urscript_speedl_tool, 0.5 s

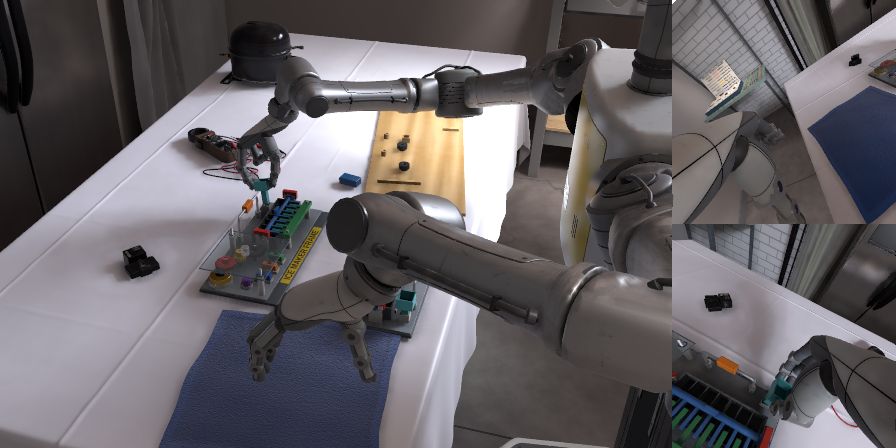R -163 800 1410, 12 96 -25, -95 19 27, 25, tips 15 30 134, 25 71 135, 7 71 135, -11 46 60. L -27 619 659, 0 100 0, 99 0 -15, 104, tips 9 10 133, 25 -112 135, 6 -113 135, -11 -113 131. Base. Camera 875, 0 54 84, 100 1 0

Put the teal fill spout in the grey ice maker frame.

speedl(in_tool([0.014, -0.015, 0.011, -0.32, -0.32, -0.01]), a=5) # right
rq_move(229) # right
set_thumb([0.000, 0.000, 0.000]) # right
set_index([0.000, 0.000, 0.000]) # right
set_middle([0.000, 0.000, 0.000]) # right
set_ring([0.000, 0.000, 0.000]) # right
speedl(in_tool([0.000, 0.000, 0.000, 0.00, 0.00, 0.00]), a=5) # left
rq_move(0) # left
set_thumb([0.000, 0.000, 0.000]) # left
set_index([0.000, 0.000, 0.000]) # left
set_middle([0.000, 0.000, 0.000]) # left
set_ring([0.000, 0.000, 0.000]) # left
set_base([0.000, 0.000, 0.000])
